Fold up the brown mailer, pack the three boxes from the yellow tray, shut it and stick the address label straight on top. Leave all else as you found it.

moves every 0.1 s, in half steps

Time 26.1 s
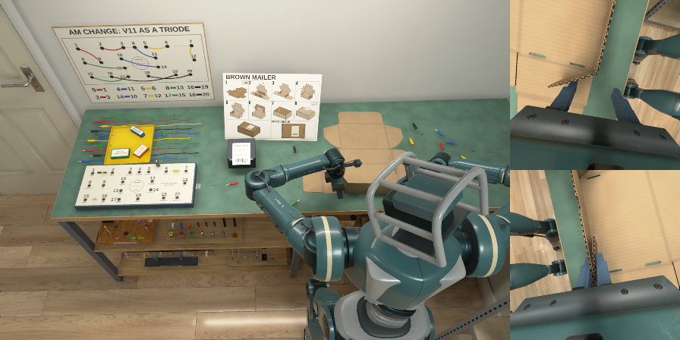C556 R632829449450587504504497600008e714753403 L578829448527596500498500400064e495770417

L577500515509500461500
L575500498506500462460
L550500491503500476460
L523500492499500489460
L506500493497500497464
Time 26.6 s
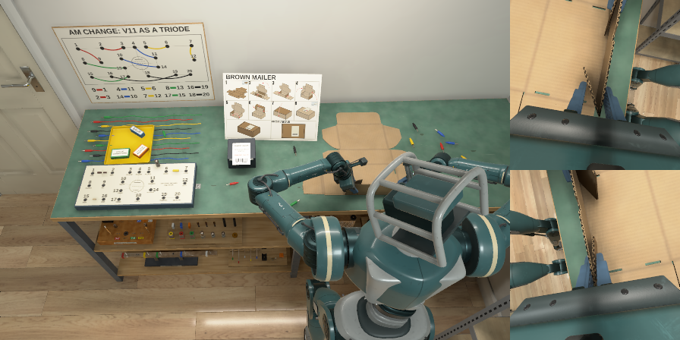C556 R632829449450587504503497600008e714753403 L593829449550587503499504400027e497777416

L502500492496502501500
hold
hold
L502500501500500500500
hold
hold
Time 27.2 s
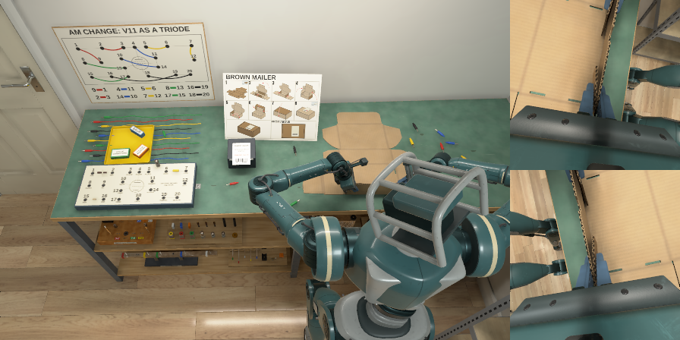C556 R632829449450587504504497600008e714753403 L593829448550587501499502400008e497777417

L500500500
R500502500500498500540 L499500504500502500540
R503502505501498498500 L496500507502502501500
R506500510502498499500 L493500510504500501500
R507498512505498497500 L492500512506500502500
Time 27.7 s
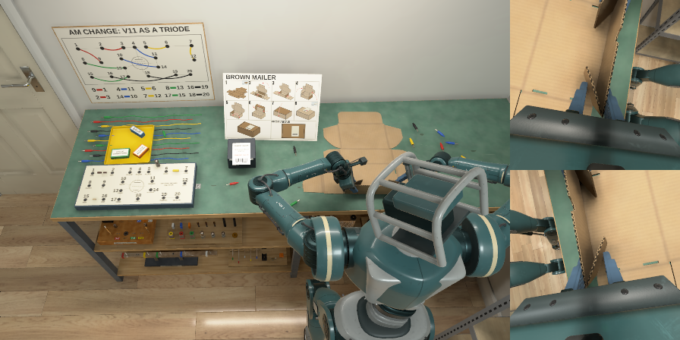C556 R633829450451587505503496600036e713753404 L592829450549587503499504400033e497776417

R528490512501500488519 L474492511501500511521
R563474511495502472500 L439476512496500528500
R574448510494502469500 L428450511495498532500
R554420507497500482500e513458477 L446422508
R527418516495510496489 L467418514496490505500
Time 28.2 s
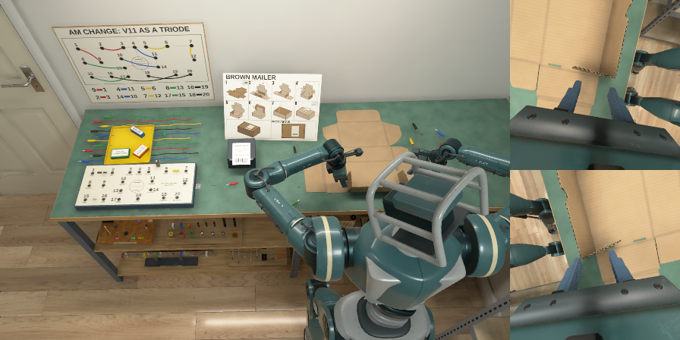C556 R646816453467594503503498600049e715747401 L579817453534594502499502400049e494767417

R503446532491526504500 L480442528495474503500
R488476551484542506482 L487472546493458502500
R480494563481552507500 L490492557491448502500
R477500568481556507482 L489500563491444504500e522484517
R476502570481556507500 L490502564491444504500
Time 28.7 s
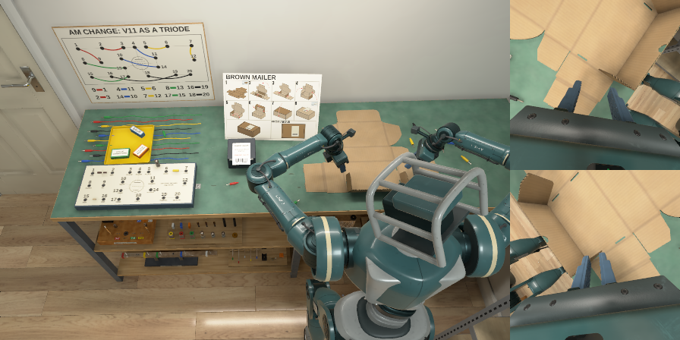C556 R643811466463593504539512591017e709744407 L576811464530595508536496407049e496762420

R477504568483556508483e459498543 L490506564493442504500
R477506566483558508500e458494540 L491514562493442504500
R476518562481558507500 L493522556491442502504
R476532556481556507500 L494530552491442502500
R475544553483556508500 L496536551493442504506
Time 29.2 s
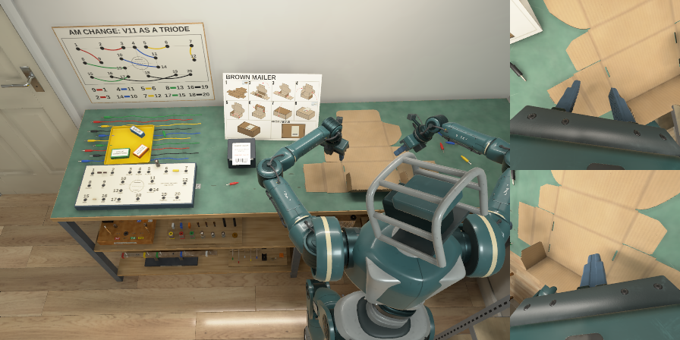C556 R636815483460591508578530556000e698745418 L574816480521597513579491439053e504762424

R476548549483556508500 L496538551493442504500
R477548545481556507500 L497540549493442504503
R475546543481558507500 L494540550493442504500
R479546538486550506500 L496536545493448502500
R486550529490534506500 L497528534496460501500
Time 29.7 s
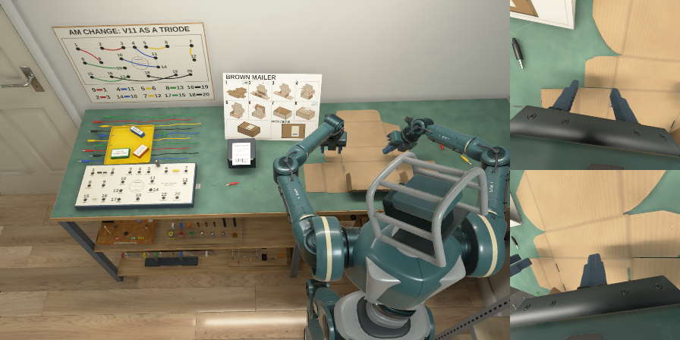C556 R630829496459590514591541503000e687752426 L573827494510599514599492491059e518765429

R491552518495518503500 L498518520498476501500
R495550509
R499540502500502500500 L499500502500498500500
R500526500
R500518500
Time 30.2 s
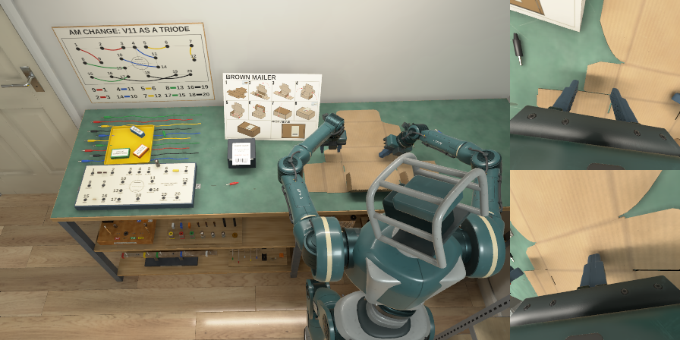C556 R629837497458590515591542498000e682759428 L573828496508599514600492498059e522766429

L501502502
hold
hold
R500516500
hold
hold
L501504504
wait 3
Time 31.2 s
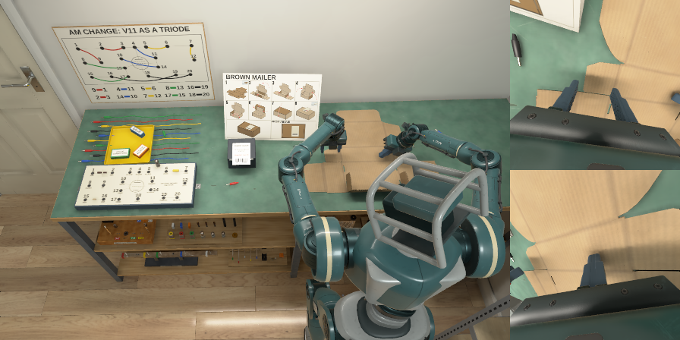C556 R629837498458590515590543497000e682759428 L573828496508599514600492498059e522766429

L504534514500496500500
R499514502 L509564526500492500500
L509566519
L506542510
L510520503500498500500
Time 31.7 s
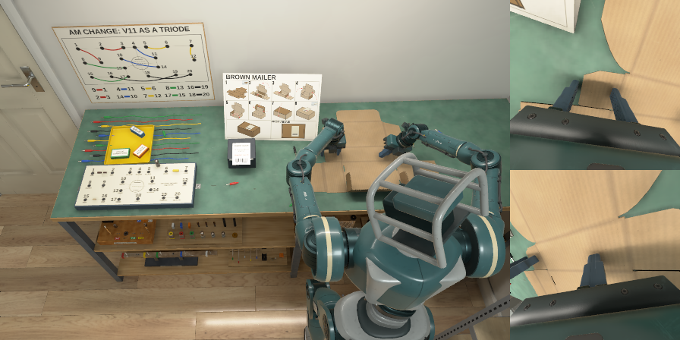C556 R629837498458590515591542497000e682759428 L574838499508599514600492502059e530771430

L518512503
L518510501
L518504501
L514498502
L510488501500502494500
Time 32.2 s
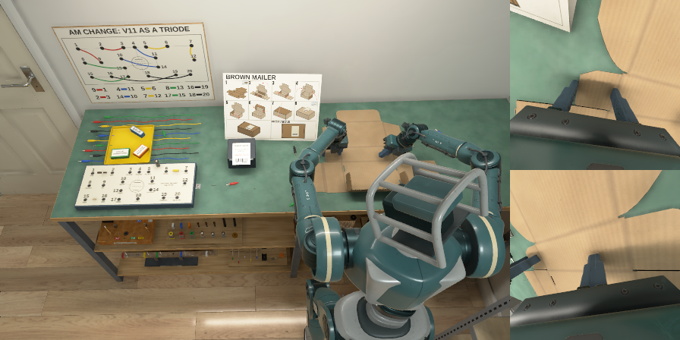C556 R629837498459590515591542497000e682759428 L576839499506599514600493503060e532771430

L510478501502502486500
L510472501502500480500
L512470501499500473500
L516464500500500469496
L525456501501502467500
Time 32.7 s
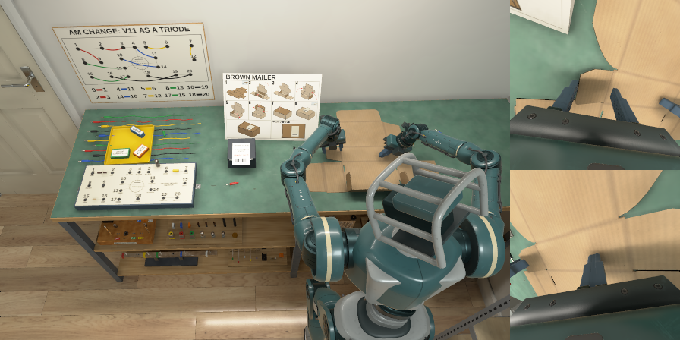C556 R629837498459590515591542497000e682759428 L577831500523596515597477502058e523770429

L535448501501502467492
L554450501499500473500
L570462501499500481493
L582484502499502487500
L584508503499502489495
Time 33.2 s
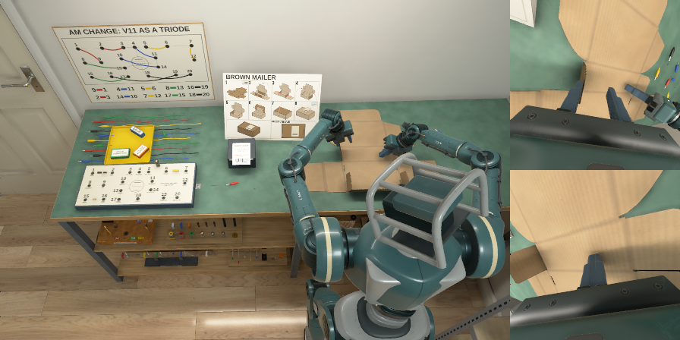C556 R629837498459590516591542498000e682759428 L590819500541590515591458502044e525768430

L574536502499500489500
L562556503501500490495
L545564502501500490500
L522568502501500490466
L491562502502498486500
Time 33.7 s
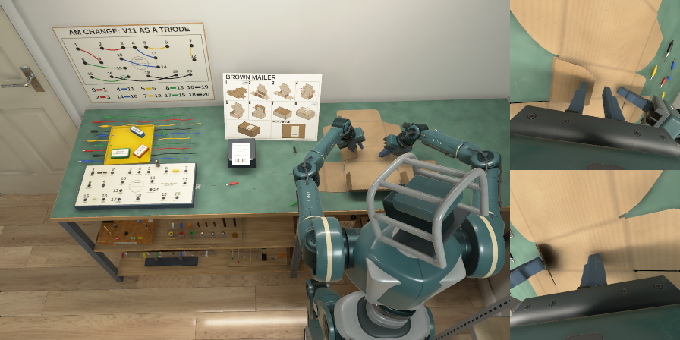C556 R629837498458590516591542497000e682759428 L603832500549586515587450502025e536776429

R499512498 L472544503501498482500
R499496498 L474524503500500485500
R504476499499498498540
R537456502500498485540
R573446508500496471540
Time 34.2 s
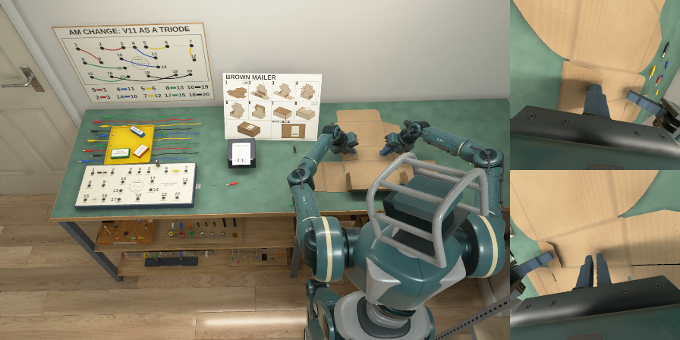C556 R632832498462591515592538498012e684755427 L601836500558580515581441501000e532781427

R594464512500496463540e501448498
R600482515499496460539
R586494514499496466500
R561498511498496477500e500502500
R533500507499498487500e505508497
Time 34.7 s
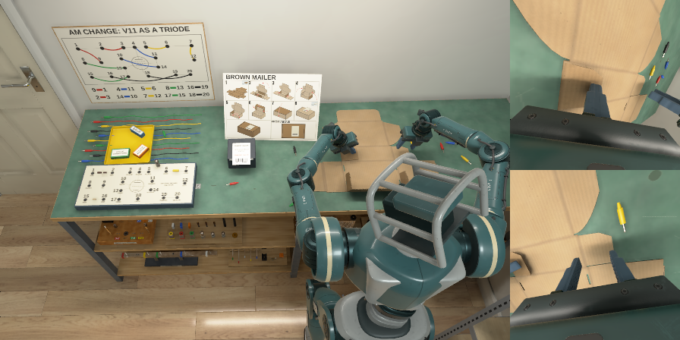C556 R654827501490599514600510502057e684747427 L601836500558580515581441501000e532781427

R512502503
hold
hold
R499502502
hold
R499520504 L494514500
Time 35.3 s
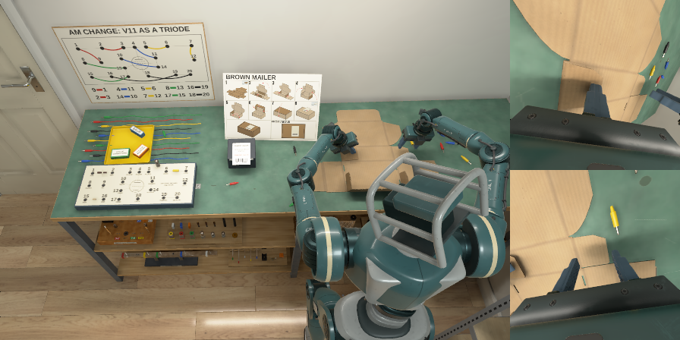C556 R656827501492599514600508502060e684748427 L601836500558580515581441501000e532781427

R500552508 L498516501
R501564511 L500518500
R500552506
R495530505
R487514503
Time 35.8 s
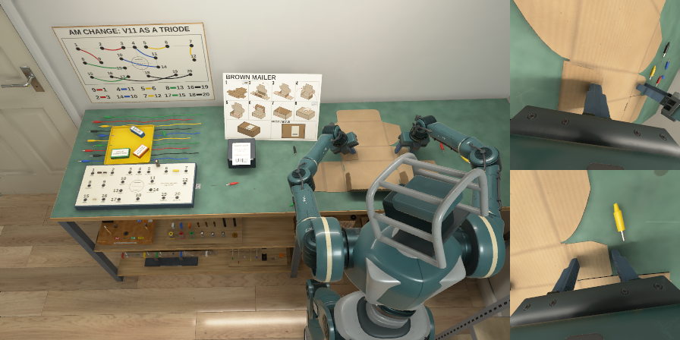C556 R655838502492599514600507501061e680756429 L601836500558580516581441501000e532781427

R483508501
R483504501499500502500
R487498501
R491490502
R491480502500500508500
